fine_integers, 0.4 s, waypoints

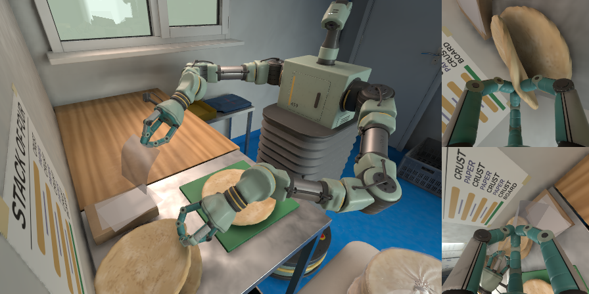R 727 -100 227, 84 26 -47, -45 -14 -88, 1, tips 0 -10 146, 7 4 145, -6 4 145. L 765 151 92, 80 -25 -54, -52 17 -84, 9, tips 0 18 132, 9 -5 133, -8 -5 133. Base. Camera 903 467 583, -52 -65 -55, -79 61 3
72708,-9976,22694,-17345,12739,-7719,109,0,-1000,14598,687,416,14545,-642,409,14480,76480,15100,9235,-13808,19050,-10286,879,0,1776,13184,853,-512,13290,-804,-502,13300,0,0,0

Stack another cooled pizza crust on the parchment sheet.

69504,-8977,22627,-17856,11770,-7125,0,0,-801,14481,385,203,14356,-493,284,14379,75895,15097,11408,-14157,19507,-9817,0,0,1786,13261,141,-90,13226,-81,-56,13267,0,9,2
